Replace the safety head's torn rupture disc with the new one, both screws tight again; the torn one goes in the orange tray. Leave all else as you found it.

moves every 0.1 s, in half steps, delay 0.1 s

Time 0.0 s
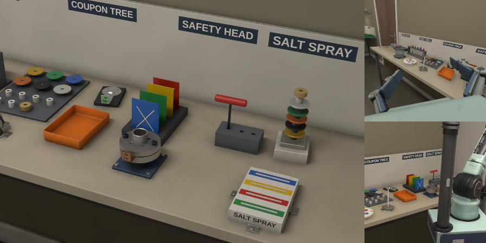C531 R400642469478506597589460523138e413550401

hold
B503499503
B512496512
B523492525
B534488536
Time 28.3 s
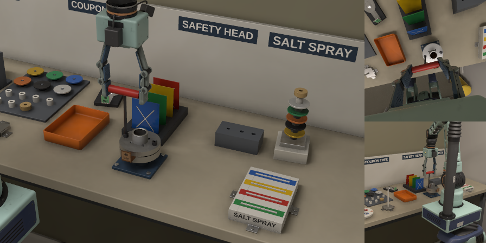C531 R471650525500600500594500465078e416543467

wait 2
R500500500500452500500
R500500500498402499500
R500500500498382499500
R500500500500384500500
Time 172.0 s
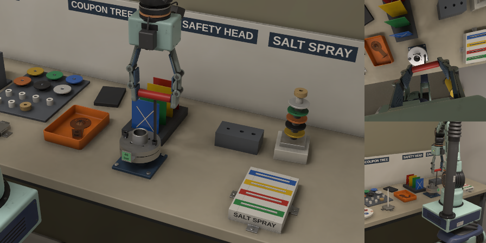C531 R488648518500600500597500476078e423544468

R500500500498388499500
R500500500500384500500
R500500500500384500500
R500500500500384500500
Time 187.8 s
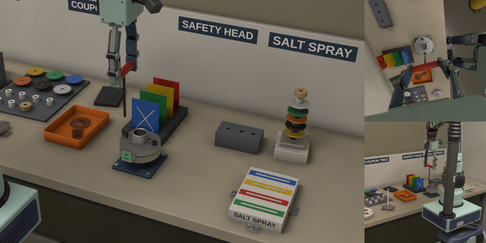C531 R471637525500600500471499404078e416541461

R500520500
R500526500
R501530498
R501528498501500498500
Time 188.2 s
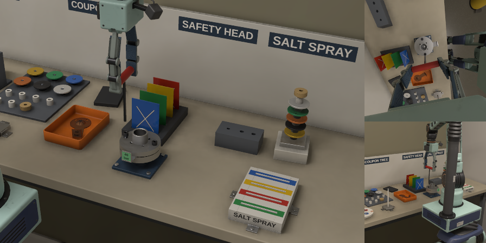C531 R471641525500600500471499404078e417542462

R500522500
R500514500
R500508500
R500506500
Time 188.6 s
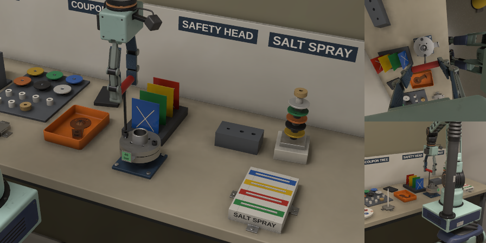C531 R471647525500600500471500404078e418542464

hold
hold
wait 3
R498502499
hold
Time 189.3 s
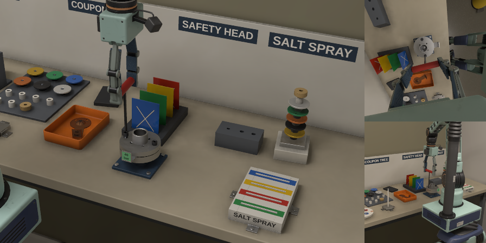C531 R471647525500600500471500404078e418542464

R500504500
R500506500
R500508500
R500506500
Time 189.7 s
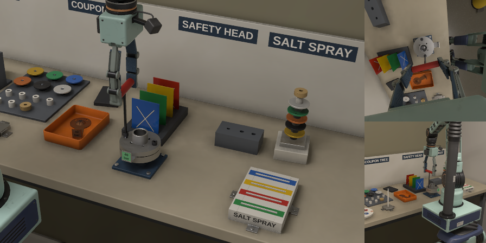C531 R471648524500600500471500404078e418542464

R500504500
hold
hold
R500500500500546500500
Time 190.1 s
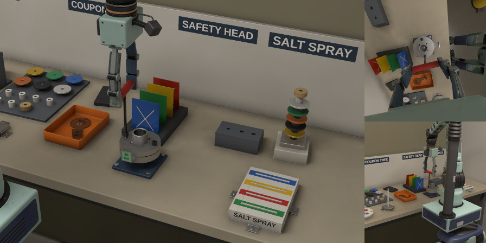C531 R471649524500600500471500404078e418542464

R502500501500594500500
R502500501499610502500
R502500501501612503500
R500500500500610500500
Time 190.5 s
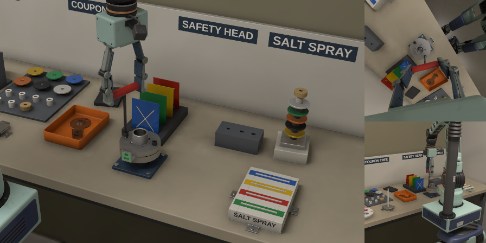C531 R471649525499600499418499442078e419542465

R500500500501612498500
R500500500500612500500
R503500499502610501500
R501500498502610501500
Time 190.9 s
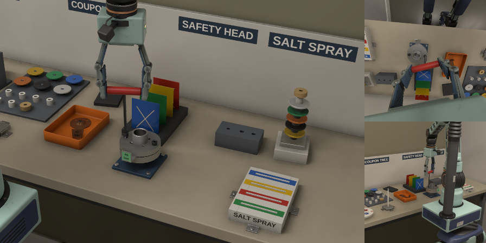C531 R471649525500600500401500513078e418542465

R500500500500612500500
R500500500500610500500
R500500500500614500500
R501500498500612500500
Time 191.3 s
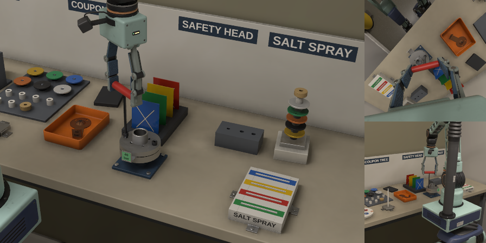C531 R471649525500600500453500588078e418542465

R501500498502612501500
R501500498502612501500
R500500500500610500500
R500500500500610500500
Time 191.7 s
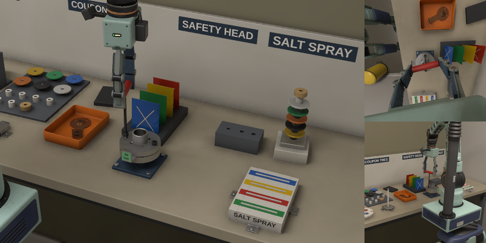C531 R471649524500600501535499594078e417542465

R500500500500610500500
R500500500502614501500
R500500500500612500500
R500500500500610500500
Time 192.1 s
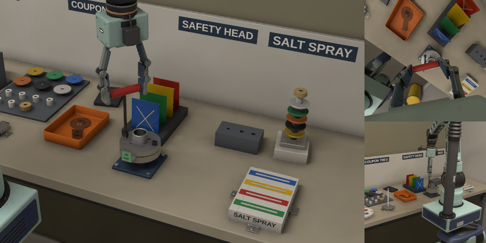C531 R471649524500600501593500536078e417542466

R500498500500602500500
R500496500500562500500
R500492500500514500500
R500488500
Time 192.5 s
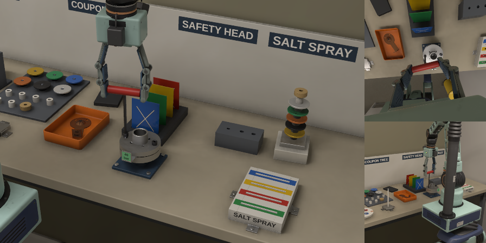C531 R471649524500600500598500479078e416542466

R500488500500490500500
R500494500500450500500
R500498500500408500500
R500500500500388500500
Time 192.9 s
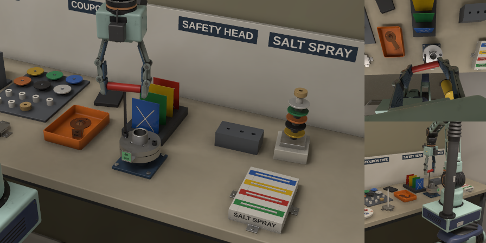C531 R471647524500600500600500496078e416542465

R500500500500386500500
R500500500500384500500
R500500500499384497500
R500500500499386497500
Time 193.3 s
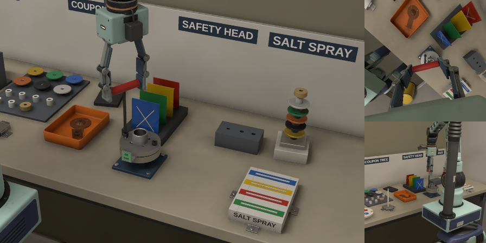C531 R471647525500600501568500574078e416542465

R500500500500384500500
R500500500500384500500
R500500500498384499500
R500498500498384499500
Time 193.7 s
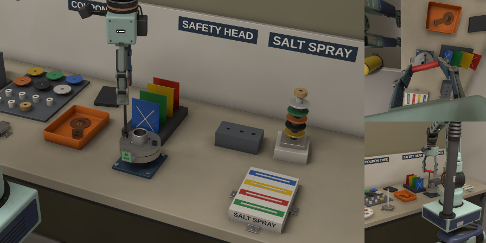C531 R471647525500600501487499599078e417542465

R500498500500384500500
R500500500500386500500
R500500500498384499500
R499500502499384497500
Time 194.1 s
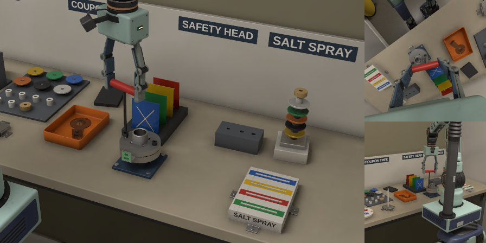C531 R471647524499600500410499543078e417542465

R500500500501384498500
R500500500500382500500
R500500500498386499500
R500500500498384499500
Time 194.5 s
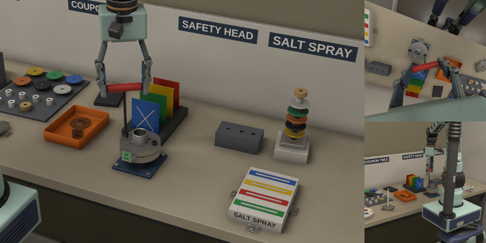C531 R471647525500600500410500457078e418542464

R500500500500384500500
R500500500501382498500
R500500500501386498500
R498498499499384497500
